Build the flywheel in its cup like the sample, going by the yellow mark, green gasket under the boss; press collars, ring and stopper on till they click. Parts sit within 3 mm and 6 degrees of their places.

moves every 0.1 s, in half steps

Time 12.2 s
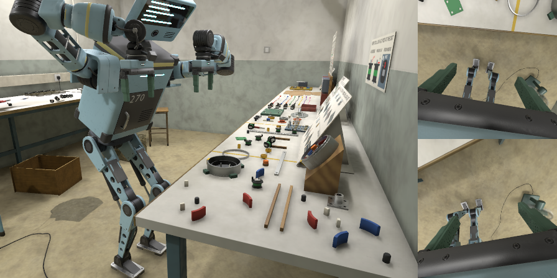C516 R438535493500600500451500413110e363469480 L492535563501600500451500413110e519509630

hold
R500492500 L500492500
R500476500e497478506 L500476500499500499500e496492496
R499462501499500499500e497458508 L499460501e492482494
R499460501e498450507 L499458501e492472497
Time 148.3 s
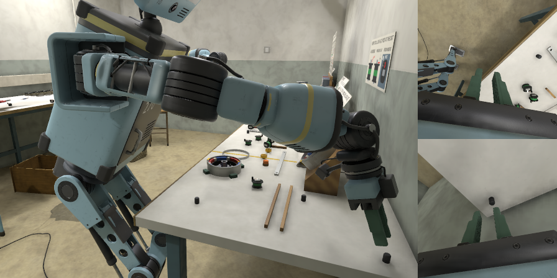C516 R585585367529593476563500577024e493514367 L509557593500600500599500516020e441508631

R535538500
R513544499
R500536497
R500522500
hold
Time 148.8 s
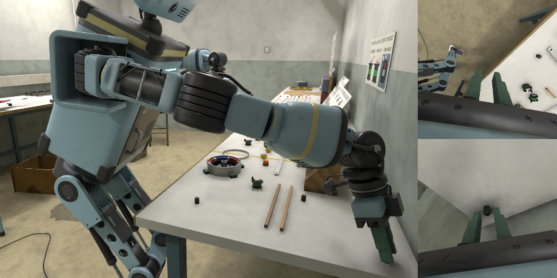C516 R588594367530593476563499577024e498520373 L509557593500600500599500516020e441508631

hold
R500500500
hold
R500500500500500500476
hold
hold
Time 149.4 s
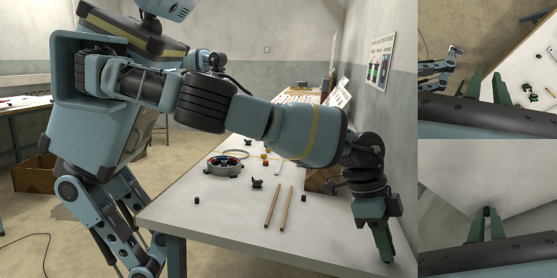C516 R588594367530593476563499577012e498520373 L509557593500600500599500516020e441508631

hold
R500498500
R500486500
R500472500
R500460500
R496452504
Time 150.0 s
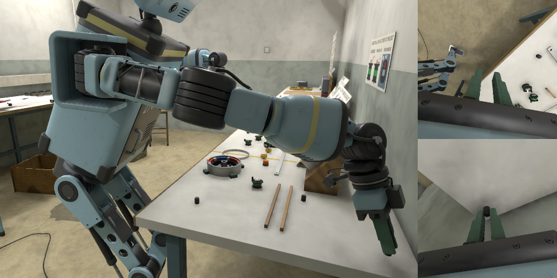C516 R588588367530592476563499577012e497517372 L509557593500600500599500516020e441508631

R486444518500504500500e490460482
R475442538501506501500
R460460563501506501500
R448480579501508501500
R442496588500510503500
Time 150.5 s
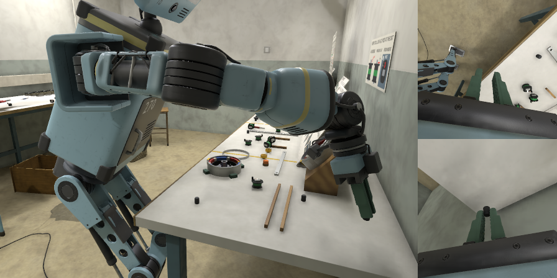C516 R579576380529592475567499574012e493509366 L509557593500600500599500516020e441508631

R442500588501510501500
R443502589501510501500e504488504
R443502589501512501500e511486512
R442502591501512501500
R440502589500512503500
